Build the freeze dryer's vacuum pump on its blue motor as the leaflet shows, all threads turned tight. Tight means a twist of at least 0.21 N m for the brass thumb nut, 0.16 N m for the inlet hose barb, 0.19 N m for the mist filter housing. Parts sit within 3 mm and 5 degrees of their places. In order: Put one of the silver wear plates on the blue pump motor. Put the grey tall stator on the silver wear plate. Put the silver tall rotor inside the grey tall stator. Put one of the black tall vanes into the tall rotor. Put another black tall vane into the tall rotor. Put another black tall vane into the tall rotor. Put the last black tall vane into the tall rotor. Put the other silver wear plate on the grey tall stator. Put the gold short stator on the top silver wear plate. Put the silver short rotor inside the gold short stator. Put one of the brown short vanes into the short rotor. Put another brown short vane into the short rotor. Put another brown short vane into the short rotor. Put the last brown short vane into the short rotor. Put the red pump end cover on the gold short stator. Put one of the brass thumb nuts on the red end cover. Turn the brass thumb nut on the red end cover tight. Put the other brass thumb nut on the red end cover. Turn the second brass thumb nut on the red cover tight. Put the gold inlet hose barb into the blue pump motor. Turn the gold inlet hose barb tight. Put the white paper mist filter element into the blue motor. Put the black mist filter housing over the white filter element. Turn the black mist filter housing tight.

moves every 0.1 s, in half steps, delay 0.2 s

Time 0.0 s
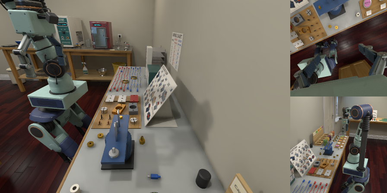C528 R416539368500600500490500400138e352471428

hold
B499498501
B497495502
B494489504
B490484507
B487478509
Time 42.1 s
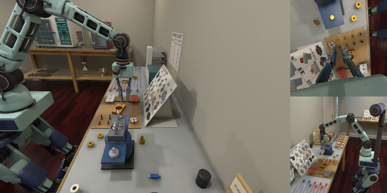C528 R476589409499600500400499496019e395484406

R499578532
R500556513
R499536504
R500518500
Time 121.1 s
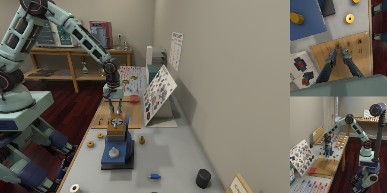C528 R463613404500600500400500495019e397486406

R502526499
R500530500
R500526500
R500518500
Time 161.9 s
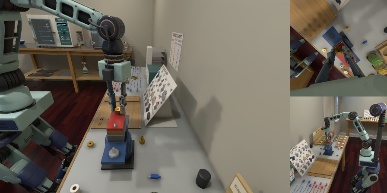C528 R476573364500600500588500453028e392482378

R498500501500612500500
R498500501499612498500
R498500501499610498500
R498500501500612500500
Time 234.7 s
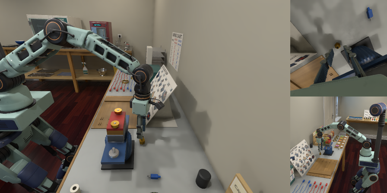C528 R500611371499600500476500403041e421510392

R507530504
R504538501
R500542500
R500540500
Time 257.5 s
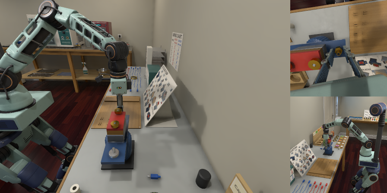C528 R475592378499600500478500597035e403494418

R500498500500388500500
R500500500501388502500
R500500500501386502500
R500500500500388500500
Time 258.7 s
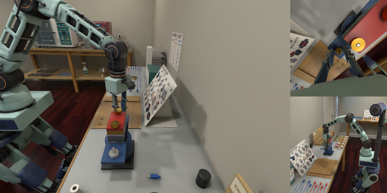C528 R475591378499600499460499408035e398485399

R500500500500386500500
R500502500500386500500
R498502501501388502500
R500500500501388502500
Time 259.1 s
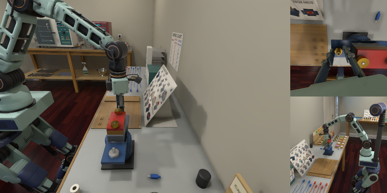C528 R475591378500600499543500410035e398484393

R500500500501388502500
R500500500502386499500
R500500500502390499483e497500482
R499500498500422500500
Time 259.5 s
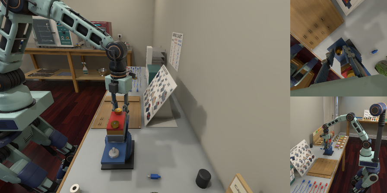C528 R475592379499600499597501474035e397484387

R500500500
R500500500500494500500
R500500500500500500500
R500500500500532500500
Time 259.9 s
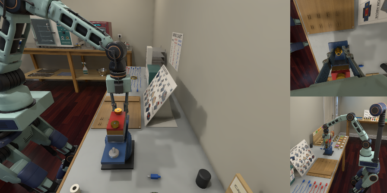C528 R475592378499600500598501519028e397484385

R500500500500574500500
R500500500500598500500
R500500500500602500500
R500500500500602500500
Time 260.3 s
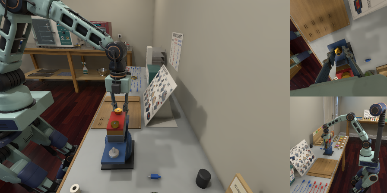C528 R475592378499600500599501483028e397484386

R500498500500604500500
R500498500498604501500
R500498500498604499500
R500498500499604498500
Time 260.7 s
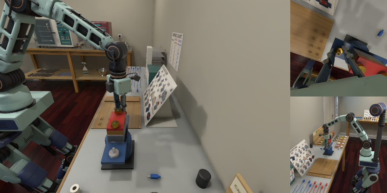C528 R475592378499600500558501418028e397484391

R500498500499604498500
R500498500500604500500
R500498500500602500500
R500498500498604501500
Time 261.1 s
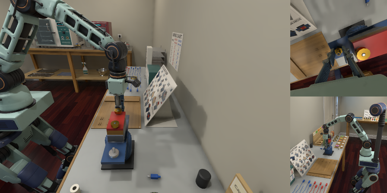C528 R475592378499600500483500401028e398485396

R500498500498604499500e506506534
R500498500499604498500
R500498500500604500500
R500496500500588500500
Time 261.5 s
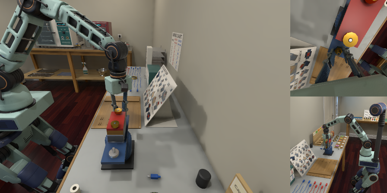C528 R475592379499600500418499443028e399486401

R500496500499570498500
R500496500498558499500
R500496500498554501500
R500496500500554500500
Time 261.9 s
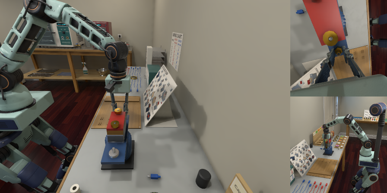C528 R475592379499600500400499501028e400487406

R500496500499554498500
R500496500499538498500
hold
hold
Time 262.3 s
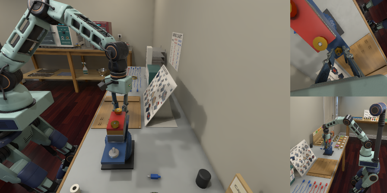C528 R475592379499600500408499540028e401489409

R500496500500502500500
hold
R500496500499506498500
R500496500499518498500
R500496500500530500500
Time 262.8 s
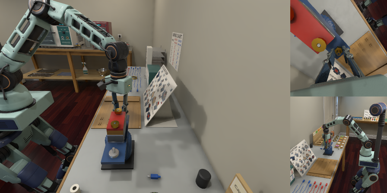C528 R475592378499600500410499543028e401489410

R500496500500534500500
R500496500499530498500
R500496500499518498500
hold
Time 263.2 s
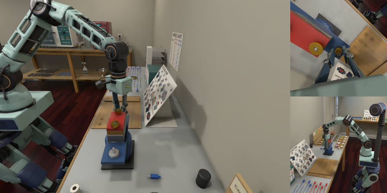C528 R475592378499600500420499560028e401490411

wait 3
R500494500
hold
hold
R500492500500502500510
R500492500500502500507
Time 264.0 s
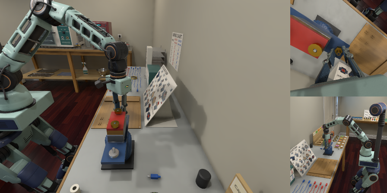C528 R475592378499600500423500564028e401490412

R500496500
hold
R498498501
R498486501
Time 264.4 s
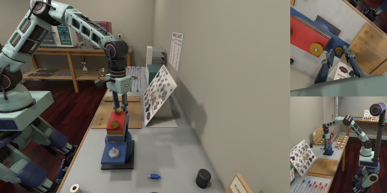C528 R475591378500600500423500564035e401490412

R498466501
R500436500e484488501
R500410500
R498400499
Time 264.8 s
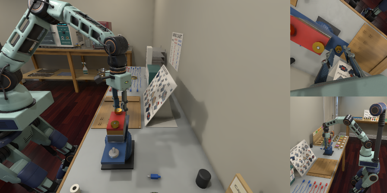C528 R475586379500600500423500564035e400488411

R494406487501496502500
R486432467501484502500
R474460441501472502504
R458482412500460500500
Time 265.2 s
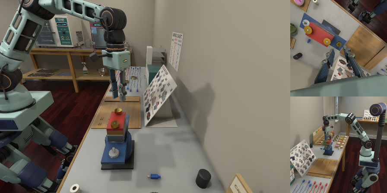C528 R475565377500600500422500562035e395484410

R451498394500452500500
R448504384501448502500
R448510384501446502500
R449520388500444500500
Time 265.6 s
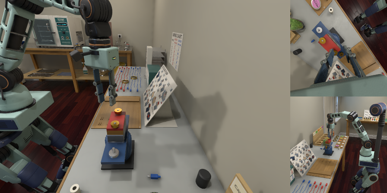C528 R466562357500600500406500534039e390480401

R449536390498440501500
R456562405498440501500
R463586419498440501500
R469600432498444501500
